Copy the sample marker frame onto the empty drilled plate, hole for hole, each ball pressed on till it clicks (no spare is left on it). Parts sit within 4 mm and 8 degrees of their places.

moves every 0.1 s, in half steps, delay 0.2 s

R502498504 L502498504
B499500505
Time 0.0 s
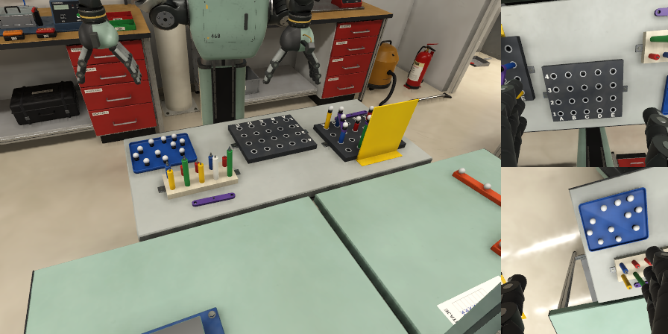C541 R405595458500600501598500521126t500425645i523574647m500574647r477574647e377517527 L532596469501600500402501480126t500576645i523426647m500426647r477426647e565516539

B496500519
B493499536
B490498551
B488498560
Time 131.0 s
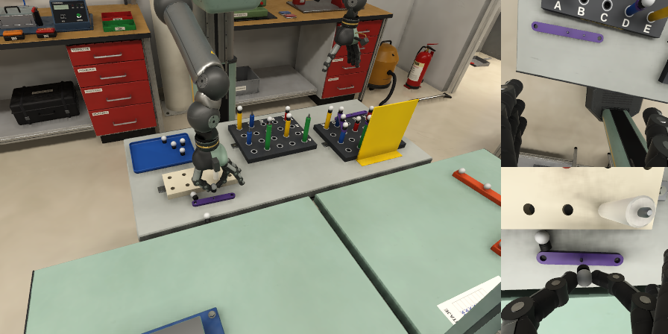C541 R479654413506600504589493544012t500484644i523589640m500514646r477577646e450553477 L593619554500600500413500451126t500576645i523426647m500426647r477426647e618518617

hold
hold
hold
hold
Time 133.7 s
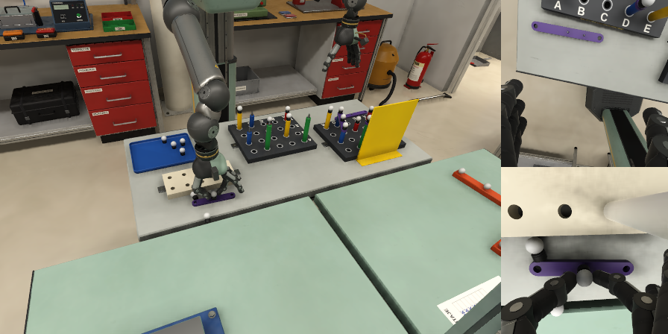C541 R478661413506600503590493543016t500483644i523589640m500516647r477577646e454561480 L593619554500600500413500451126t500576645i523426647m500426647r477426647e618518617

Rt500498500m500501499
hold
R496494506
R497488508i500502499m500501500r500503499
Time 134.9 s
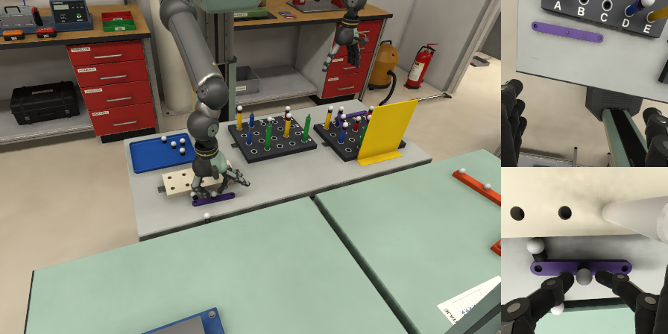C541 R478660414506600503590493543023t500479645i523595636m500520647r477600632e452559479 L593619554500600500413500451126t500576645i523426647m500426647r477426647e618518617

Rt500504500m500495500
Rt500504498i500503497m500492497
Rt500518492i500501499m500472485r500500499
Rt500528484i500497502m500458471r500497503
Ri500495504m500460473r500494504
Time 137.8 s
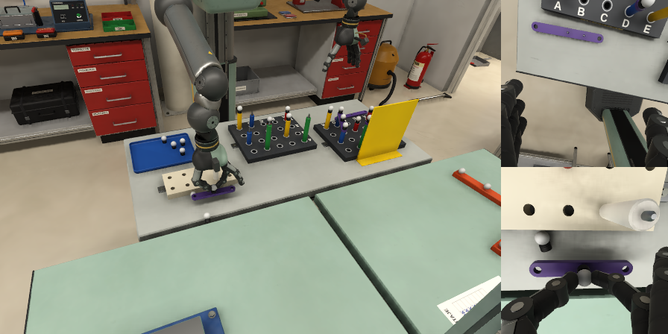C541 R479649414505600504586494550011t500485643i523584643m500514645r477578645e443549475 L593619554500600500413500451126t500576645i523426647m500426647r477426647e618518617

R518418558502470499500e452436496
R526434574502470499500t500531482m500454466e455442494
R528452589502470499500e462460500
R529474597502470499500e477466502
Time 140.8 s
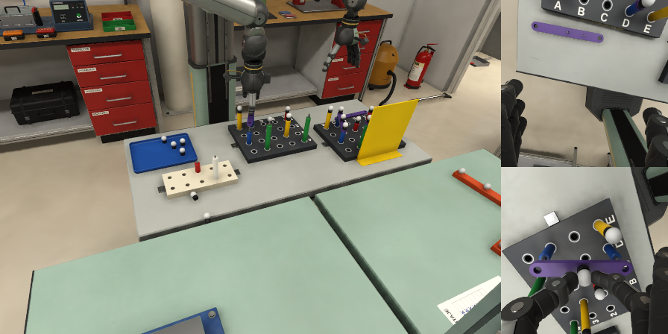C541 R504637493499600507497493600011t500485643i523584643m500514645r477578645e440534474 L593619554500600500413500451126t500576645i523426647m500426647r477426647e618518617

R498512501
R498512501
R498514501
R496516502
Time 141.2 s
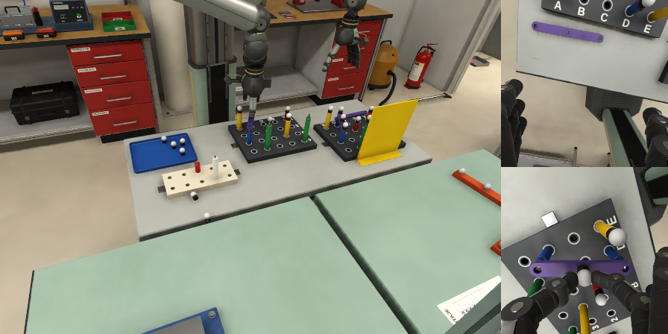C541 R504641493498600509496491600011t500485643i523584643m500514645r477578645e441536474 L593620554500600500413500451126t500576645i523426647m500426647r477426647e618518617

R496516502
hold
hold
hold
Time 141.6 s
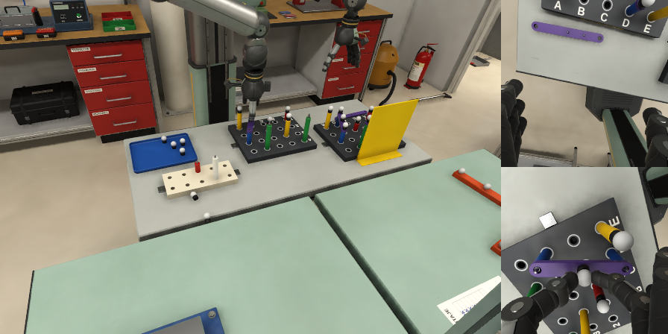C541 R504644493498600509496491600011t500485643i523584643m500514645r477578645e442538474 L593619554500600500413500451126t500576645i523426647m500426647r477426647e618518617

Rt500517493i500502499m500473487
Rt500499500i500501500m500499500
Rm500500501
Rm500500499
Rt500500499i500499500m500500499
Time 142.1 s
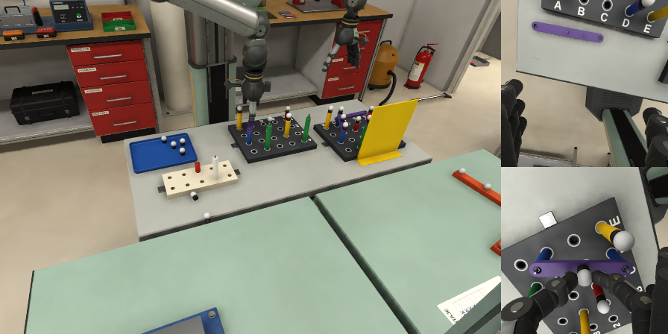C541 R505644493498600509496491600014t500484643i523584643m500515646r477578645e442538474 L593619554500600500413500451126t500576645i523426647m500426647r477426647e618518617

Rt500499500i500501500m500501499r500502499
Rt500494500i500504498m500505500r500506497
R498498501t500491502i500511493m500508501r500515492
R498496501t500491502i500510493r500517490
R498490501t500495502i500506495m500504501r500516490
R496478502t500498501i500509493r500511492
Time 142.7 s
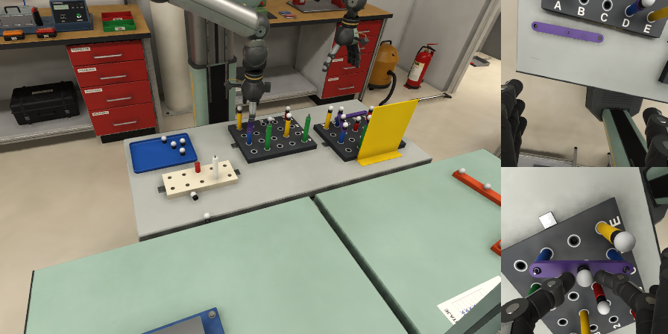C541 R504644493498600509496491600023t500479643i523589640m500520646r477584642e442538474 L593619554500600500413500451126t500576645i523426647m500426647r477426647e618518617

R496468495r500507494
R489466472499508498500i500509493r500504496
R479468446499516494500i500504496
R470478421499524489500i500503497r500504496
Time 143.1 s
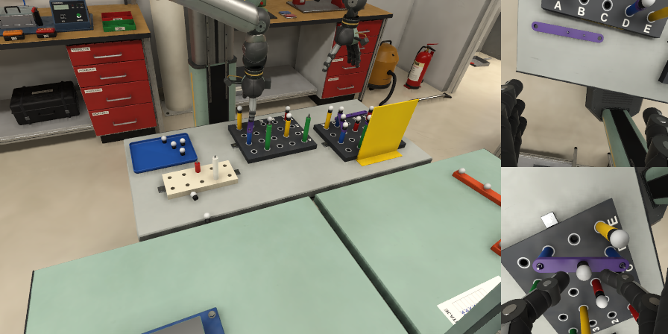C541 R504639492498600509497491600033t500474645i523598633m500524647r477600631e439535474 L593619554500600500413500451126t500576645i523426647m500426647r477426647e618518617

R464488404499530487500i500504497r500504496e428494498
R464498398497532488500i500503498e438498500
R463502396496532486500i500504496
R465504401496530486500
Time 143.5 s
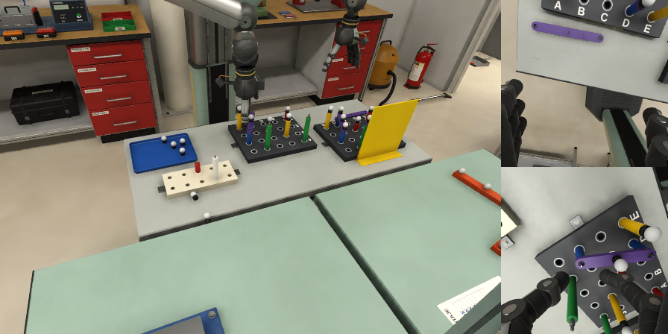C541 R499636477506600508512491599033t500474645i523599633m500524647r477599633e428534473 L593619554500600500413500451126t500576645i523426647m500426647r477426647e618518617

R465504401494530487500i500502498r500504496
R465504400492532488500i500504496
R465506401492532488500i500504496
R466506403493530490500
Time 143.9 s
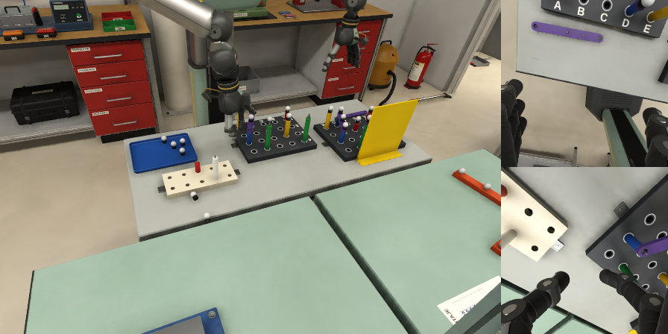C541 R491637452518598501537492592032t500474645i523600632m500524647r477598633e414536475 L593619554500600500413500451126t500576645i523426647m500426647r477426647e618518617

R465504400492532488500r500504496
R468506402490532489500e495510503
R465510401489532490500
R469514404489530490500
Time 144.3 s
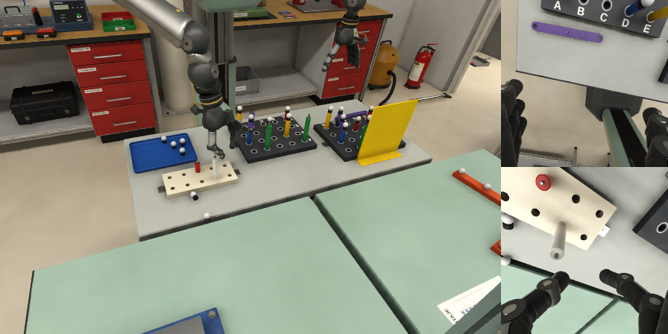C541 R486638432524597493555492583032t500474645i523600631m500524647r477598633e410539476 L593619554500600500413500451126t500576645i523426647m500426647r477426647e618518617

R465524406490532492500r500504496
R469540413490532492500
R474554424488532492500
R483562448488532492500
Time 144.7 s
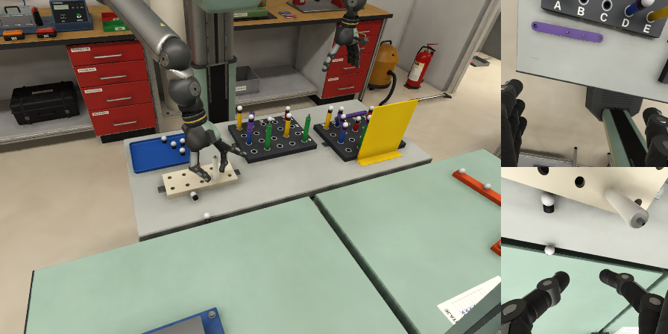C541 R478643408528594478575493566032t500474645i523600632m500524647r477598633e413545475 L593619554500600500413500451126t500576645i523426647m500426647r477426647e618518617

R492560473488530492500r500504496
R496548491489526494500
R498530501490520498500
R502512504495512498500
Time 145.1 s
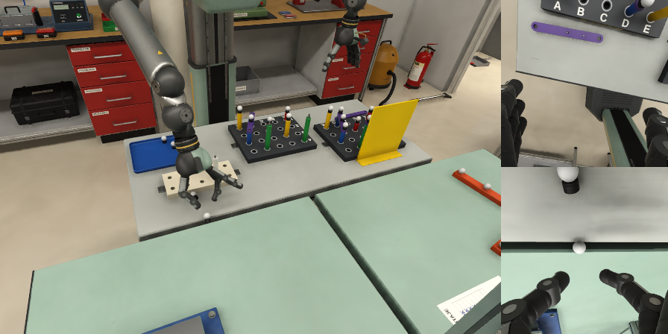C541 R474655397527590466586493550032t500474645i523600632m500524647r477597634e415553476 L593619554500600500413500451126t500576645i523426647m500426647r477426647e618518617

Rr500504497
hold
hold
Rr500504496
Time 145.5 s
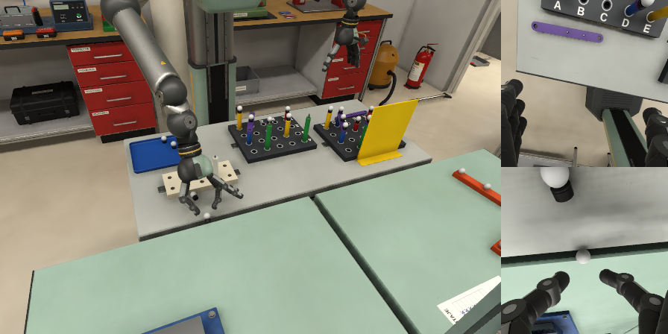C541 R474659397524588460591494541032t500474645i523600632m500524647r477598633e415557477 L593619554500600500413500451126t500576645i523426647m500426647r477426647e618518617

hold
R500498504r500504497
hold
hold
Rr500501499
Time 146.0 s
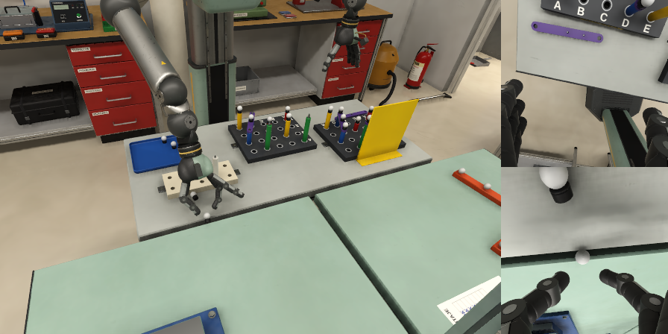C541 R475659397524588460591494542032t500474645i523600632m500524647r477601630e415557477 L593619554500600500413500451126t500576645i523426647m500426647r477426647e618518617

hold
R499500503
R499508503
R500516504
R500522504
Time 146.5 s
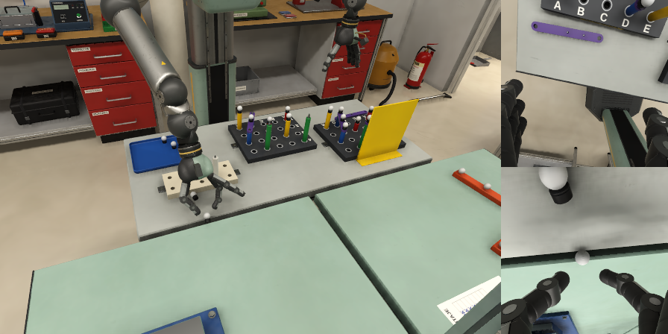C541 R475660397524588460591494542032t500474645i523600632m500524647r477602629e416557477 L593619554500600500413500451126t500576645i523426647m500426647r477426647e618518617

R499522503
R499518503
R499512503
R499506503
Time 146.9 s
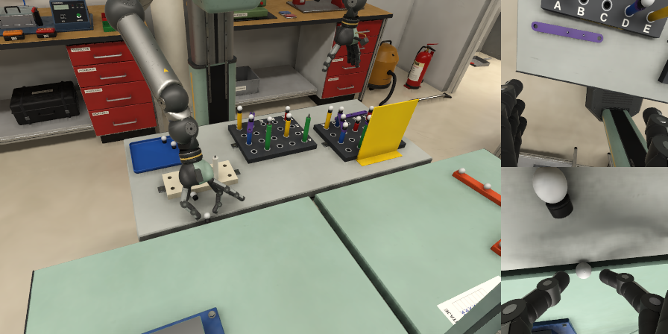C541 R475664397524588460591494541032t500474645i523600632m500524647r477602629e417560477 L593619554500600500413500451126t500576645i523426647m500426647r477426647e618518617

R499506503
hold
hold
hold
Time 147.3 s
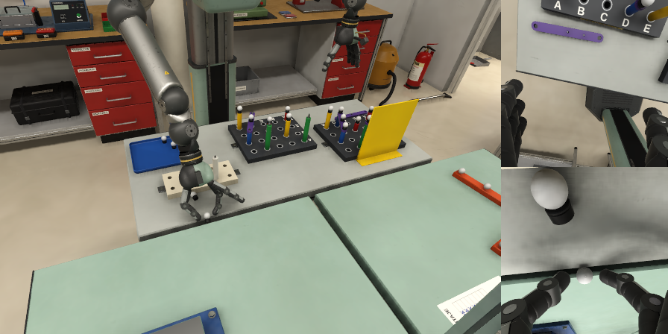C541 R475665397524588459591494541032t500475645i523600632m500524647r477602629e418561478 L593619554500600500413500451126t500576645i523426647m500426647r477426647e618518617

R501504502499502503500
R502502499497504508500
R502502499
R500504500t500498500
Rt500499500
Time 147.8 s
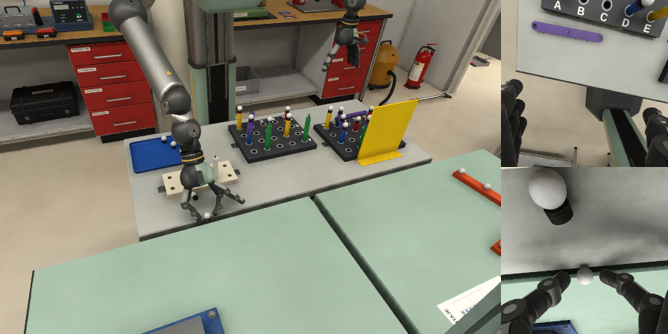C541 R475666397521588458592498540031t500475645i523600632m500524647r477602629e420561477 L593619554500600500413500451126t500576645i523426647m500426647r477426647e618518617

hold
hold
Rt500503500i500503497m500497500
Rt500505500m500495500
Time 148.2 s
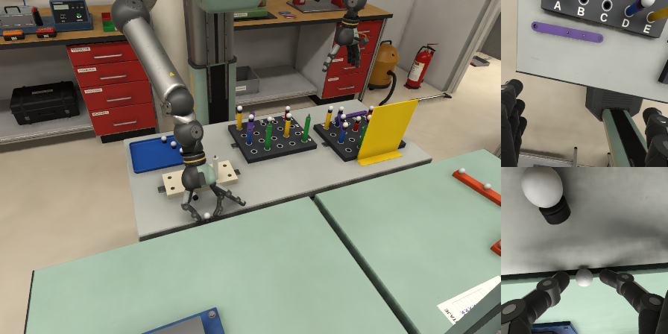C541 R475666397520588458592498540032t500474645i523600632m500524647r477602629e420561477 L593619554500600500413500451126t500576645i523426647m500426647r477426647e618518617

Rm500495500
Rt500505500i500503497m500495500
R500498504t500505500m500495500
Rt500505500m500495500
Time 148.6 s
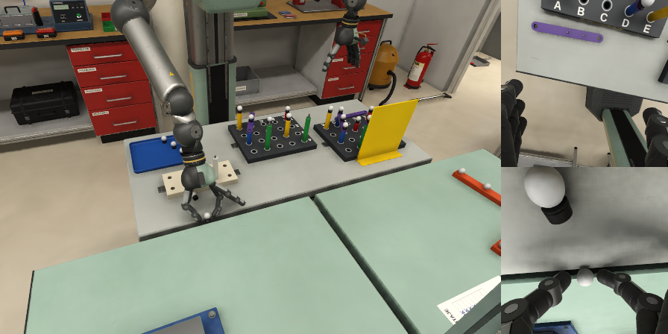C541 R475666397520588458592498540025t500477645i523599632m500520647r477602629e420561477 L593619554500600500413500451126t500576645i523426647m500426647r477426647e618518617

Rt500506500m500495500
Rt500506500m500495500
Rt500506499m500495500
Rt500508497i500502498m500489496r500498502
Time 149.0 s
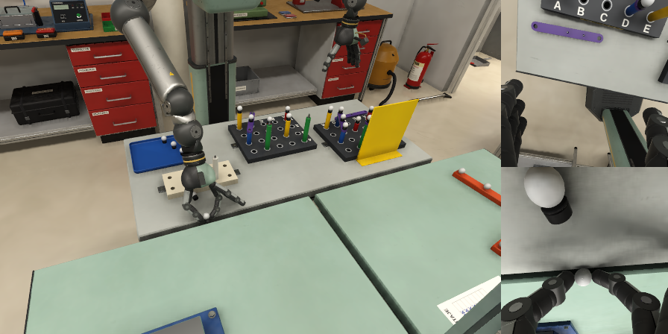C541 R475666397520588458592498540018t500480646i523599632m500515647r477602629e420561477 L593619554500600500413500451126t500576645i523426647m500426647r477426647e618518617

Rt500515493i500499500m500477489r500494505
Rt500522489i500496503m500469481
Rt500521490i500495504m500470483r500494505
Rt500521490i500496503m500469483r500494505
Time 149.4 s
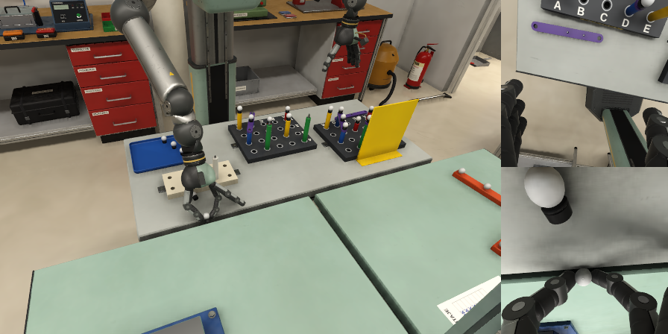C541 R475666397520588458592498540014t500482645i523597634m500514647r477601631e420561477 L593619554500600500413500451126t500576645i523426647m500426647r477426647e618518617

Ri500497502r500494505
Rr500493505
hold
hold
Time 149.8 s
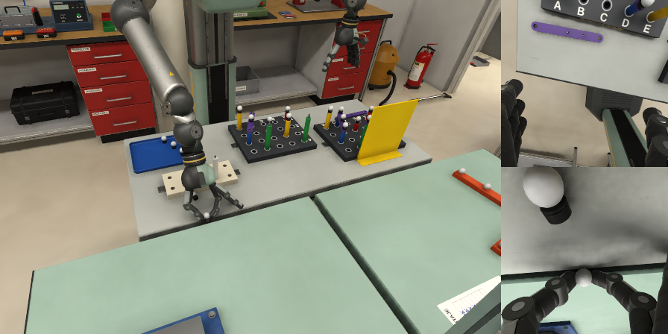C541 R475666397520588458592498540012t500483645i523591639m500513646r477594637e420561478 L593619554500600500413500451126t500576645i523426647m500426647r477426647e618518617

Ri500499500r500498501
Rr500498501
Rr500497502
Rr500496502
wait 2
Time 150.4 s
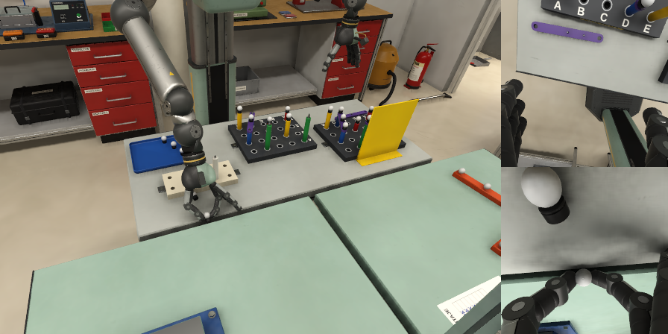C541 R475666397521588458592498540012t500483645i523588640m500513646r477587641e420561477 L593619554500600500413500451126t500576645i523426647m500426647r477426647e618518617

R497492503r500498501e507492497
R495484504501502502500r500497501
R486468509506506504500
R475456512511512506500t500515494i500503498m500476488r500497501
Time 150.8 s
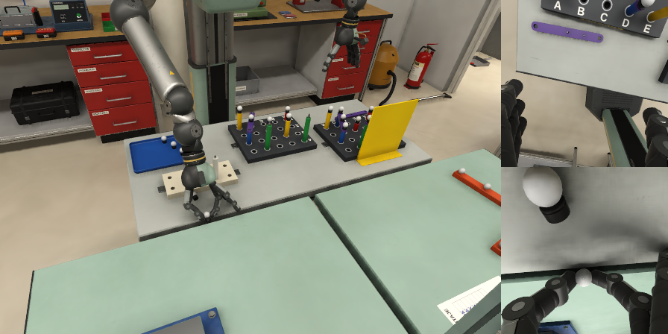C541 R475665397520589458592498540012t500483645i523586642m500513646r477583643e420560477 L593619554500600500413500451126t500576645i523426647m500426647r477426647e618518617

R456454518519516507500t500513495m500480491r500496502
R438460529526520508500t500515494m500477489
R431466536528522507500t500517493m500474487r500498501
R432472543528524507500t500519492m500471485
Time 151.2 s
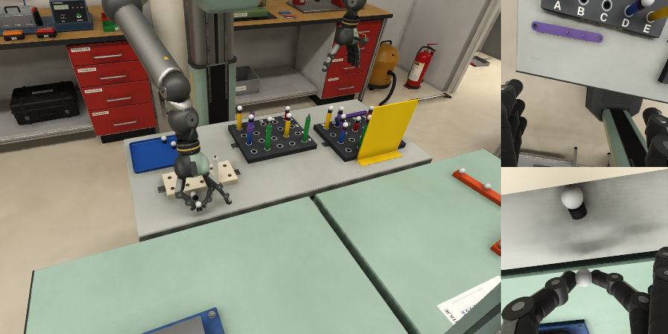C541 R467657400513593466595498531012t500483645i523584643m500513646r477579645e417555476 L593619554500600500413500451126t500576645i523426647m500426647r477426647e618518617

R432476549528524507500t500521490m500468482
R437478554529522504500
R442482560528522503500e481484502
R446484565528522503500
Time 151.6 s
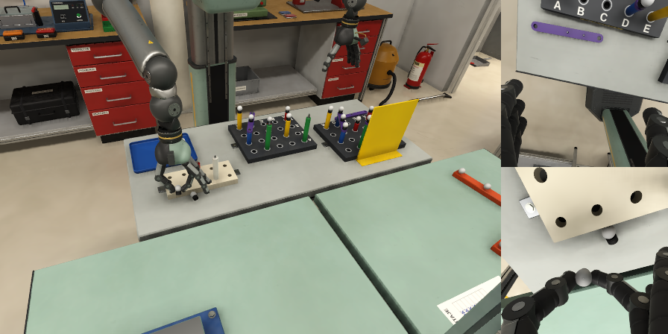C541 R453652410504599484599498513012t500483645i523584643m500513646r477578645e411550476 L593619554500600500413500451126t500576645i523426647m500426647r477426647e618518617

R451488571529522502500t500518492m500472485
R452494573529524500500t500519491m500470483
R455500574528524498500t500520491m500468482
R456506576530522497500
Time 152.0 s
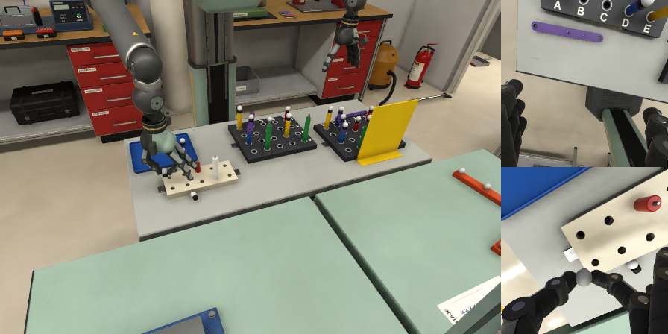C541 R442649425502600505600499496012t500484645i523584643m500513646r477578645e405547478 L593619554500600500413500451126t500576645i523426647m500426647r477426647e618518617

R457508573529522495500e477498508
R455512574529522495500t500518492m500471484e476498511
R457518573528522494500t500513495m500479490r500499500e474512514
R462526570525522493500t500509497m500484493e475520514
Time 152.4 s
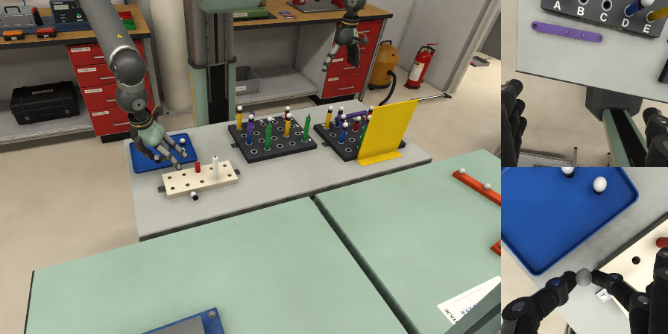C541 R432650441506597525598499478012t500484645i523584643m500513646r477578645e397547481 L593619554500600500413500451126t500576645i523426647m500426647r477426647e618518617

R468534559522518494500
R475536545517514494500
R485532525509508496500r500501500
R491520509
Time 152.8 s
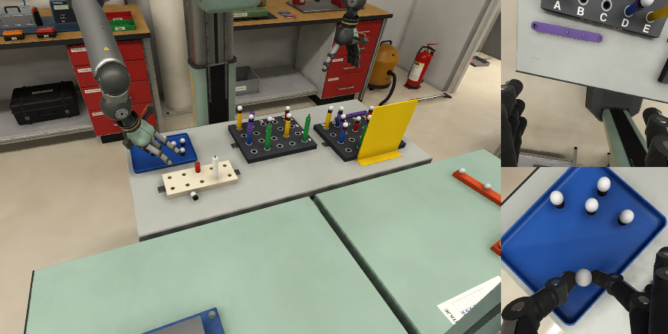C541 R424657455515590540593500464013t500483645i523584643m500513647r477576645e391550484 L593619554500600500413500451126t500576645i523426647m500426647r477426647e618518617

R495510504
hold
hold
hold
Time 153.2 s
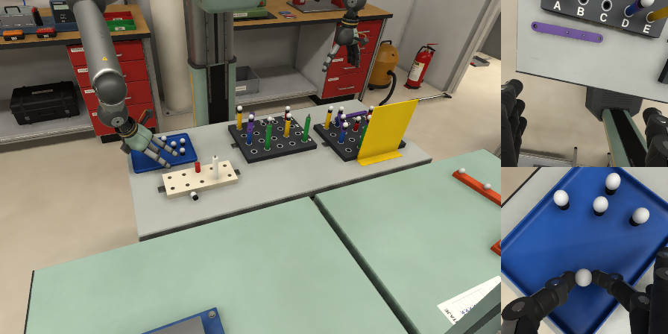C541 R423661457518589542592500462013t500483645i523584643m500513647r477578645e391553485 L593619554500600500413500451126t500576645i523426647m500426647r477426647e618518617

hold
hold
R503496501
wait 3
R499506503
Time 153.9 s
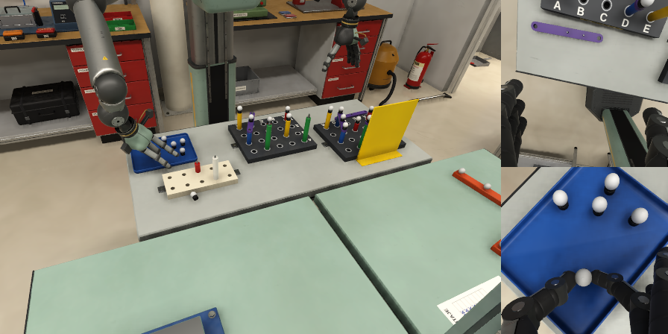C541 R423661456518589542592500462013t500483645i523585643m500513647r477578645e391553485 L593619554500600500413500451126t500576645i523426647m500426647r477426647e618518617

R499514503
R499514503
R501510502
R502506504
R500504504t500511496m500482492
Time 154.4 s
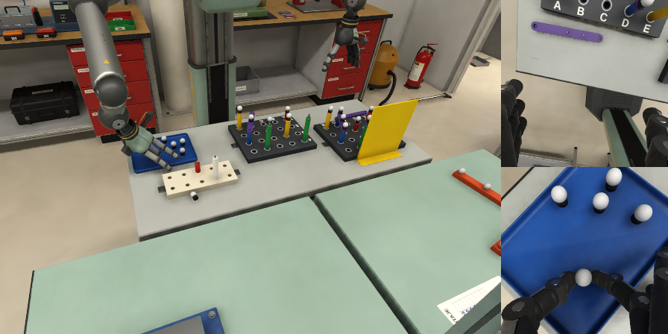C541 R423663456518589542592500462013t500483645i523585643m500513647r477578645e392555484 L593619554500600500413500451126t500576645i523426647m500426647r477426647e618518617

R499502503t500510496m500486494
Rt500512496i500504497m500484493
Rt500514494m500481491
Rt500516493m500478489
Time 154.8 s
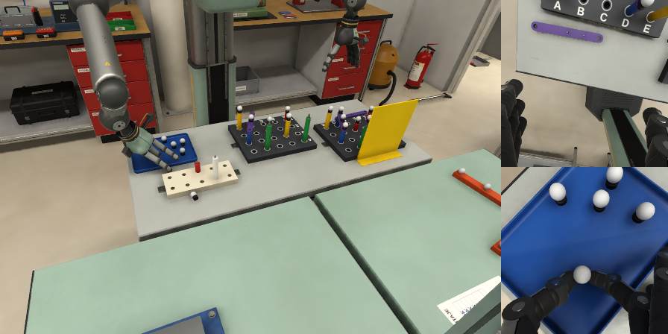C541 R423664456518589542592499462010t500483645i523585643m500511645r477578645e392555484 L593619554500600500413500451126t500576645i523426647m500426647r477426647e618518617

Rt500517492m500475487
Rt500514494i500504498m500480490
R499498503t500504499i500502499m500493498
R501496502t500499500i500501500m500501500
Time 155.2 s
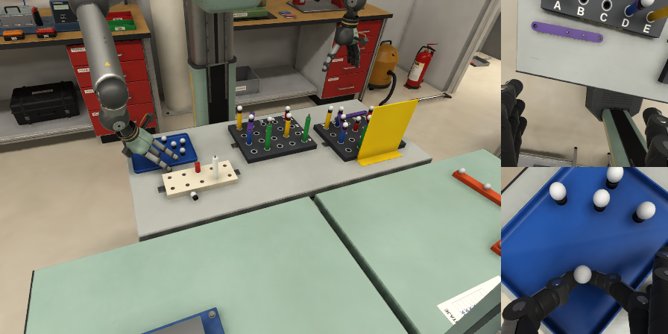C541 R423664456518589541592499462009t500484644i523584643m500511645r477578645e392555484 L593619554500600500413500451126t500576645i523426647m500426647r477426647e618518617

Rt500499500
Rt500499500i500499501m500501500
Rt500499500i500498501
Rt500497500i500503498m500504500r500505498
